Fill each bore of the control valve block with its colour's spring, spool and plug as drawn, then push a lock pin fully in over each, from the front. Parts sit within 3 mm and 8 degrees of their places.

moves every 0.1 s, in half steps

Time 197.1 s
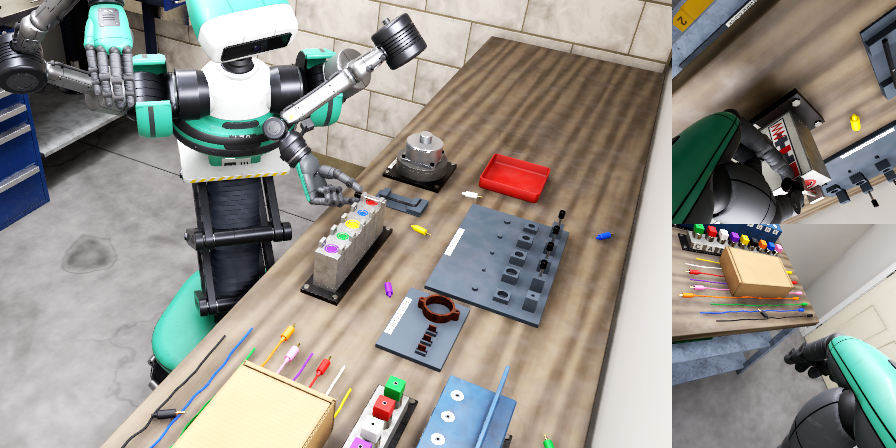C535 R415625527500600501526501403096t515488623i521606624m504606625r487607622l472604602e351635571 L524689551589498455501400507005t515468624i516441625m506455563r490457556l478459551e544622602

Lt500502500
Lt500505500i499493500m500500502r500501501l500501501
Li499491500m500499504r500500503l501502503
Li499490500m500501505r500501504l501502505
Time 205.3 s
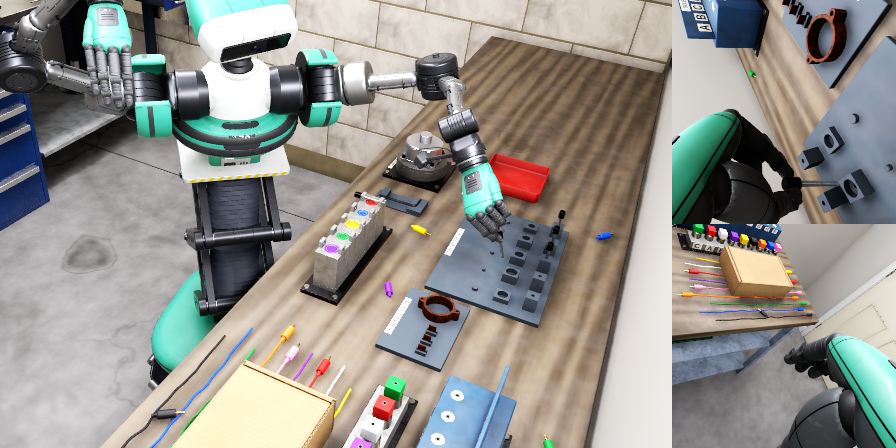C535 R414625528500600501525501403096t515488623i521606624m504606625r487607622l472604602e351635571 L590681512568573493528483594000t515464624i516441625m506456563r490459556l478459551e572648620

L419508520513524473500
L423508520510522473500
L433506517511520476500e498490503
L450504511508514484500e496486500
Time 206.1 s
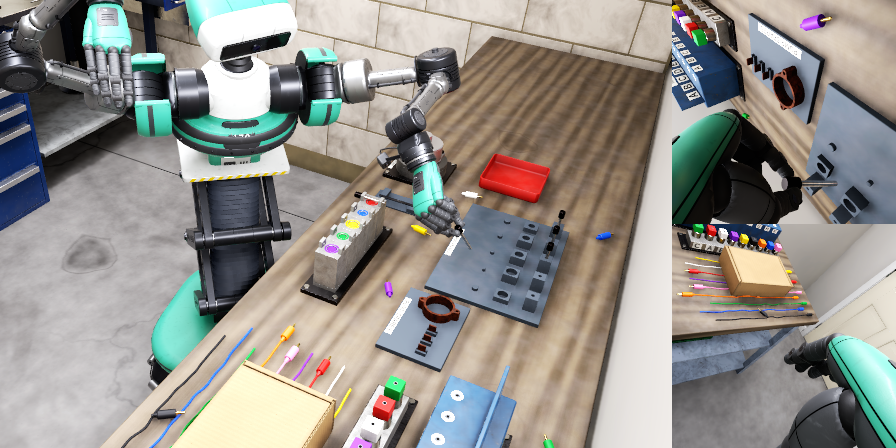C535 R414625528500600501525501403096t515488623i521606624m504606625r487607622l472604602e351635572 L572682516581557486538467586001t515464624i516441625m506455563r490457556l478458551e572646622

L500500500
B499501500
B494505500
B484513500
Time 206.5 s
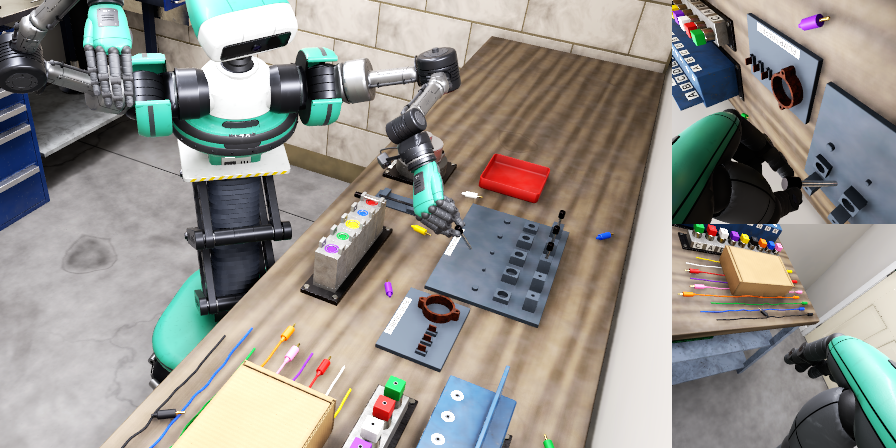C535 R414626528500600501525501403096t515488623i521606624m504606625r487607622l472604602e351635573 L573682517581557486538467586001t515464624i516441625m506455563r490457556l478458551e573646623

B474521500
B469524499
B472522499
B482514500
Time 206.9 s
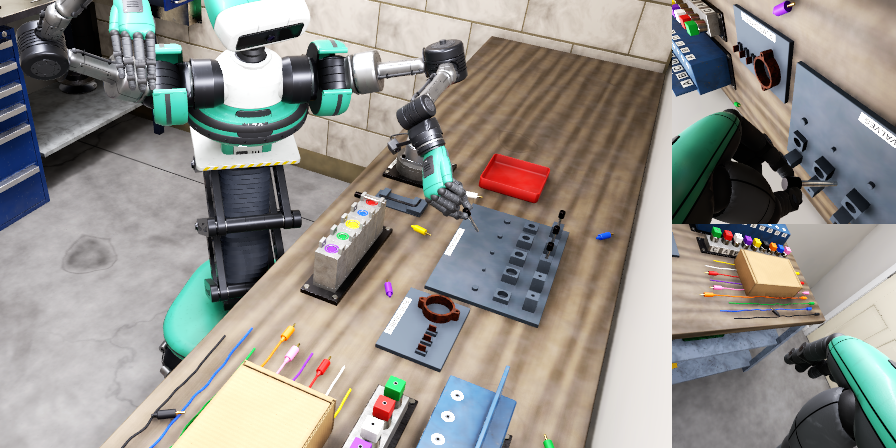C535 R421624545500600500525500403096t515488623i521606624m504606625r487607622l472604602e357635586 L579681533581557485539468586001t515464624i516441625m506455563r490457556l478458551e578646636

hold
hold
hold
hold
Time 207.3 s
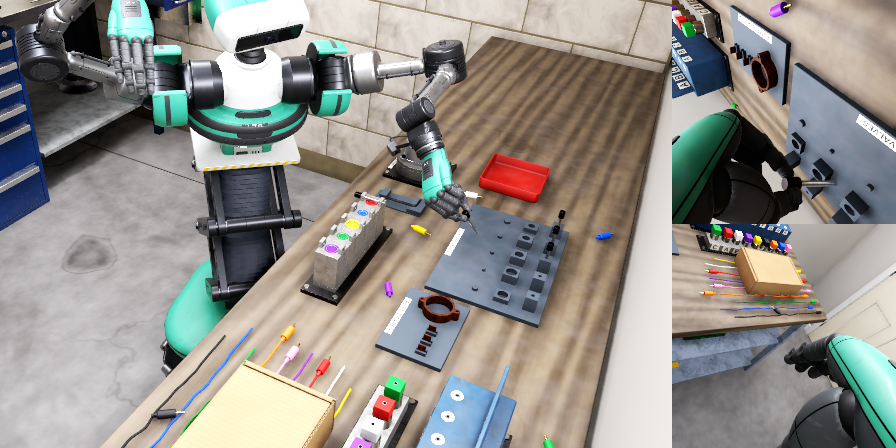C535 R420626542500600501525501403096t515488623i521606624m504606625r487607622l472604602e357635588 L578683531581557486539466586001t515464624i516441625m506455563r490457556l478458551e579646637

hold
hold
hold
hold
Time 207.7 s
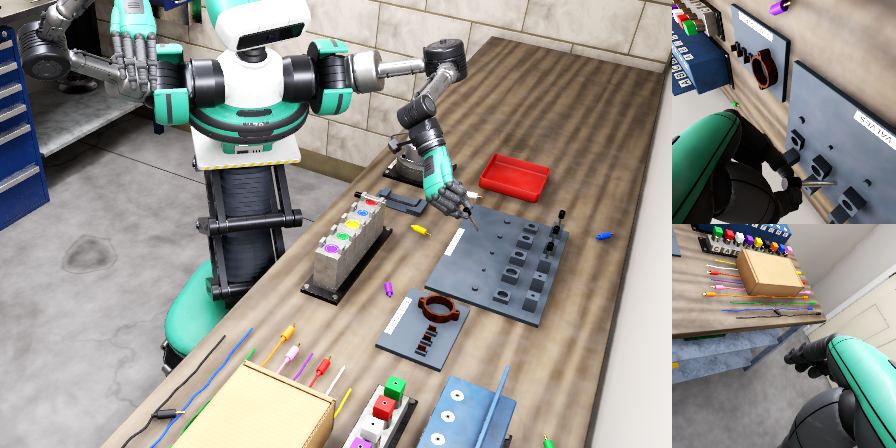C535 R421625544500600500525500403096t515488623i521606624m504606625r487607622l472604602e358635588 L579682532581557486539467586001t515464624i516441625m506455563r490457556l478458551e579646638

Lt503488496i502510497
hold
L499498502
L482498505502504494500
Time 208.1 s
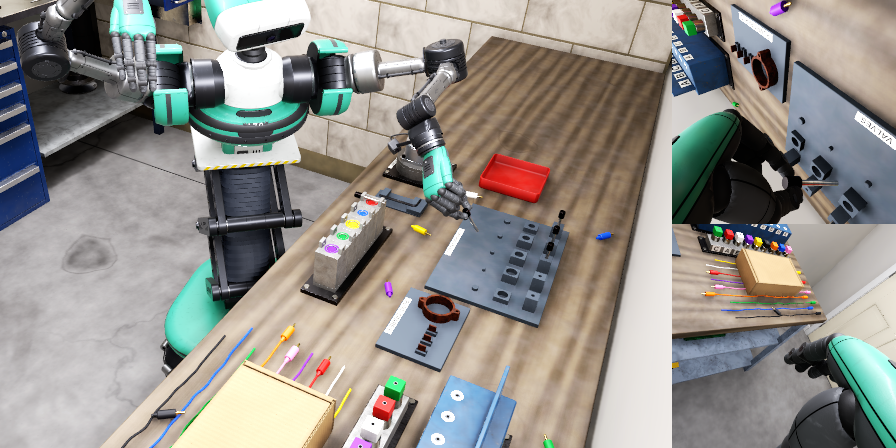C535 R421625544500600500525501403096t515488623i521606624m504606625r487607622l472604602e357635588 L579682532581557486539467586001t516464624i516441625m506455563r490457556l478458551e579646637

L460496510506510487500
L433492517508516479500t501489496i501511496
L415488522510522473500
L406488526511524471500e480468483
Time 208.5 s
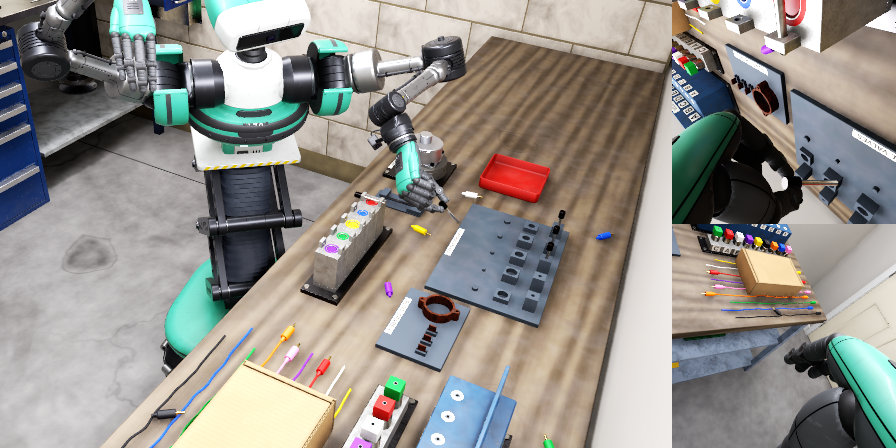C535 R421625544500600501525501403096t515488623i521606624m504606625r487607622l472604602e357635588 L564680536587544478543455578001t516464624i516441625m506455563r490457556l478458551e577643636

L405488527511524471500
L406490526512524470500
L407492524514524471500
L410492523514524471500
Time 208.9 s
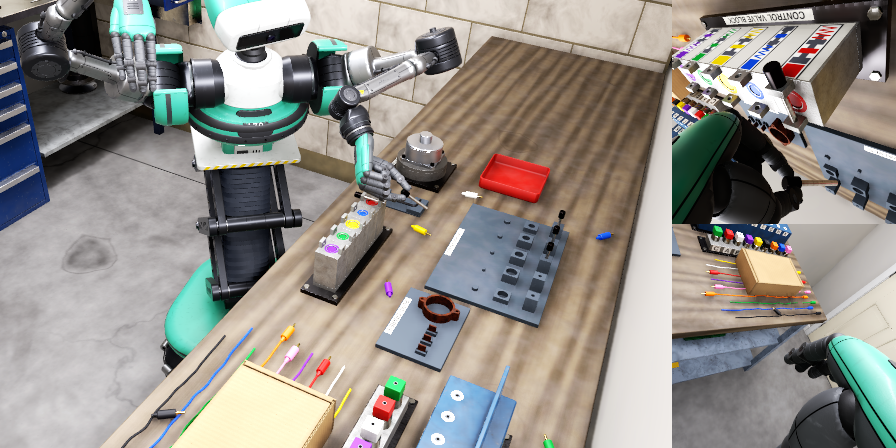C535 R421625544500600501525501403096t515488623i521606624m504606625r487607622l472604602e357635588 L545677541590527465544439566001t516464624i516441625m506455563r490457556l478458551e572637631

L414494524512524470500e459464467
L420496523512524470500e456464468
L422498522511522471500e454466468
L413500526511522471500
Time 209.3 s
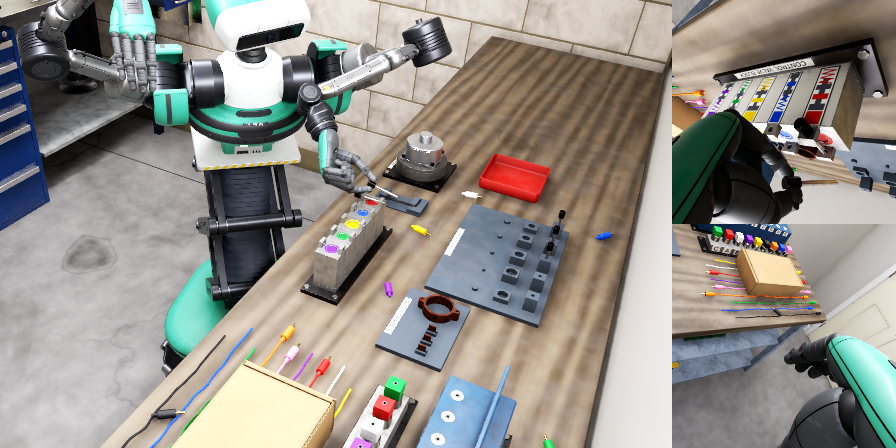C535 R421625544500600501525501403096t515488623i521606624m504606625r487607622l472604602e357635588 L527677545587511452539425553001t516464624i516441625m506455563r490457556l478458551e563629624

L400504527511522471500
L395510528511524471500
L400516527511524471500e420476454
L417520523511524471500e425480462
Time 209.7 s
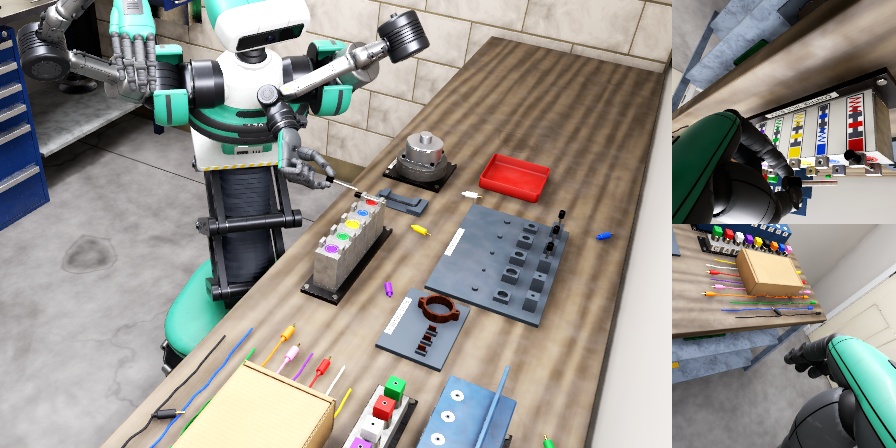C535 R421625544500600501525501403096t515488623i521606624m504606625r487607622l472604602e358635588 L506679550578498438530414541001t516464624i516441625m506455563r490457556l478458551e548624614

L435524516511524471500
L475534503513522472500
L516544489512520474500
L537538483509516482500
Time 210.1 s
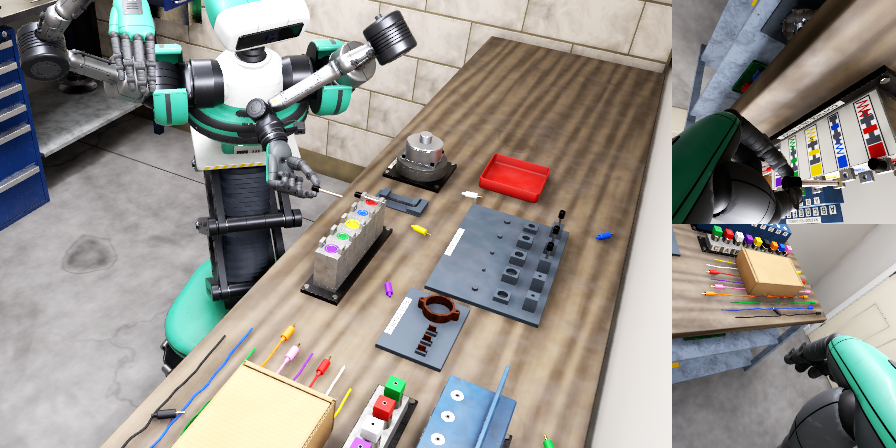C535 R421625544500600501525501403096t515488623i521606624m504606625r487607622l472604602e357635588 L502686550566489426518406530001t516464624i516441625m506455563r490457556l478458551e540624609

L533526485505510489500
L519512493502506494500
hold
hold
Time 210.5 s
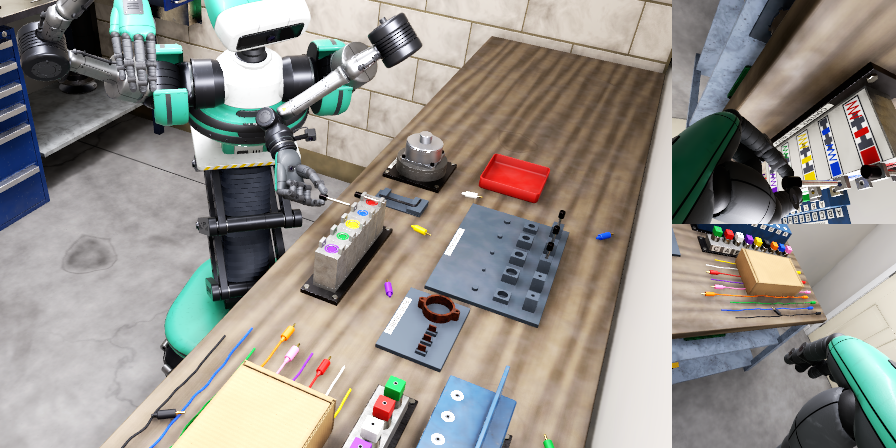C535 R421625544500600501525501403096t515488623i521606624m504606625r487607622l472604602e357635588 L505688548563487423515405528001t516464624i516441625m506455563r490457556l478458551e543625609

hold
L505500496
L509500494
L511500493
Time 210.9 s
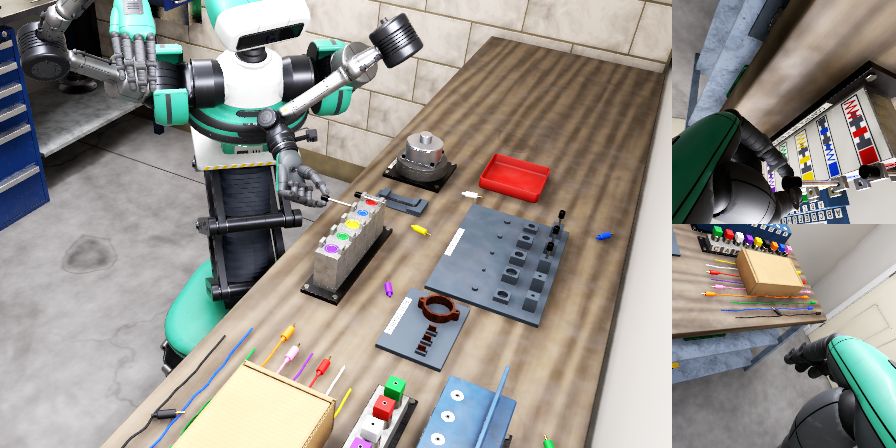C535 R421625544500600501525501403096t515488623i521606624m504606625r487607622l472604602e357635588 L506688547563487424515405528001t516464624i516441625m506455563r490457556l478458551e543625610

L513500494
hold
hold
L500498500
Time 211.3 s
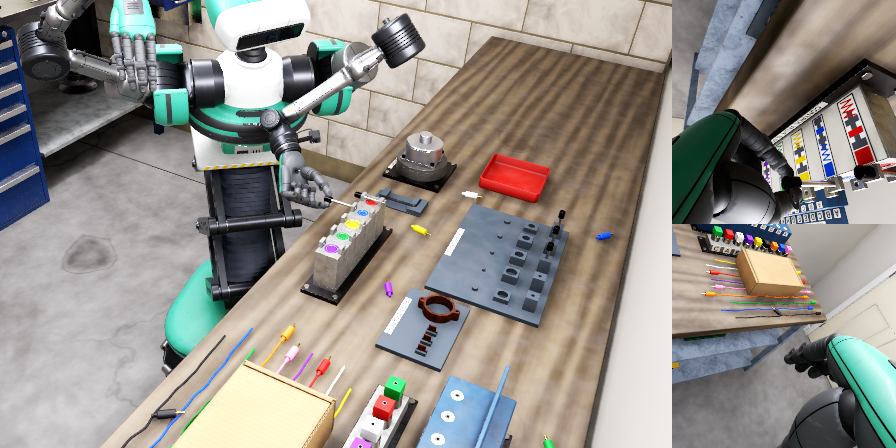C535 R421625544500600501525501403096t515488623i521606624m504606625r487607622l472604602e357635588 L508689546563487424515405528001t516464624i516441625m506455563r490457556l478458551e545625610

hold
L503498499
L512498496502500501500
L521498489t500489497
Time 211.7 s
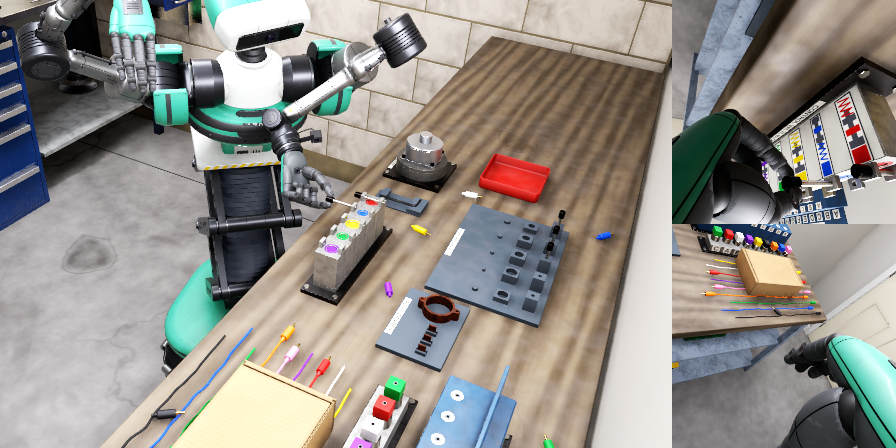C535 R421625544500600501525501403096t515488623i521606624m504606625r487607622l472604602e357635588 L510688545563488423515405528001t516464624i516441625m506455563r490457556l478458551e546625611

L528498485502498501500
L531498484
L531498484500500500500e521500516
L530500486e519500514
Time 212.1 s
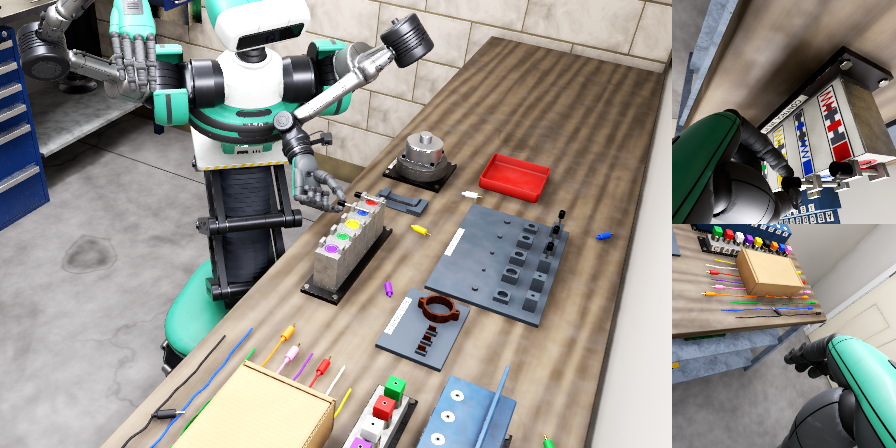C535 R421625544500600501525501403096t515488623i521606624m504606625r487607622l472604602e357635588 L515688542564488424515405527001t515464624i516441625m506455563r490457556l478458551e550626613

L524500489e520506510
L517498492e518512505
L509500496e513510501
hold
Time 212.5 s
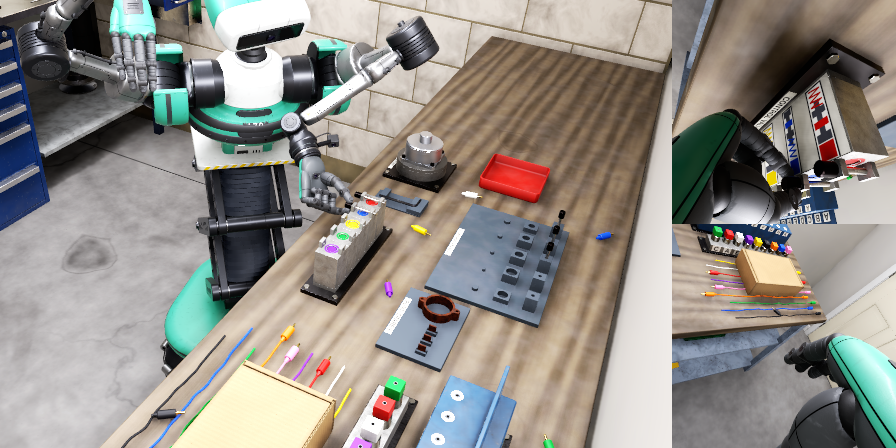C535 R421625544500600501525501403096t515488623i521606624m504606625r487607622l472604602e357635588 L519688541564488424516405527001t514464624i516441625m506455563r490457556l478458551e553627615

hold
hold
Lt502491497i501508497
L501500498t501497499i501503499
Lt500501500i500499500
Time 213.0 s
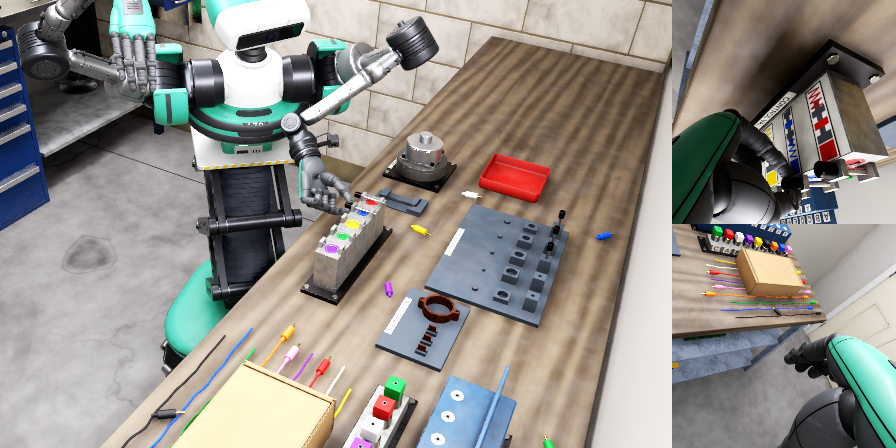C535 R421625544500600501525501403096t515488623i521606624m504606625r487607622l472604602e357635588 L519688541564488424515405527002t515465624i516441625m506455563r490457556l478458551e554628615

Lt500501500i500499500
L503498499t500502500i500498500
Lt500502500i499497500
Lt500507500i499493500m500500502r500501502l500501501
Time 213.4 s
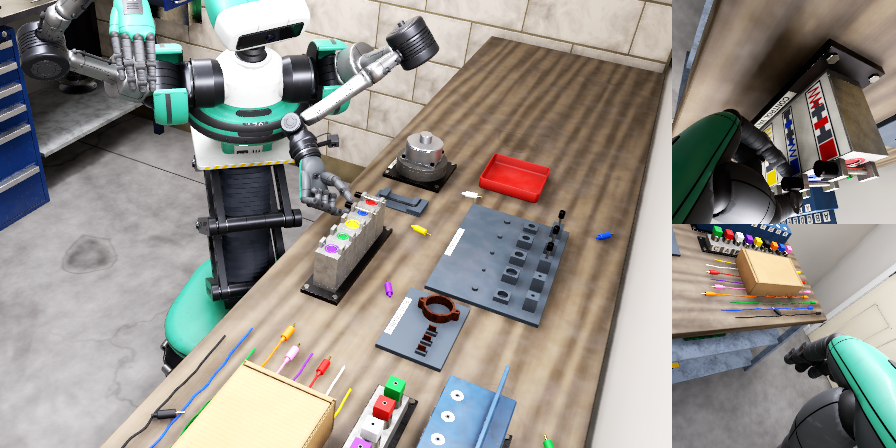C535 R421625544500600501525501403096t515488623i521606624m504606625r487607622l472604602e357635588 L519688541564488424515405527005t514467625i516439625m506455563r490457556l478458551e554628615

Li499491501m500502504l501503503
Li499491501m500501507r500502506l500501504
L497500501t501502500i500493501m500500504r500501504l501502504
L479496511497496505500i500495500m500500502l501501505
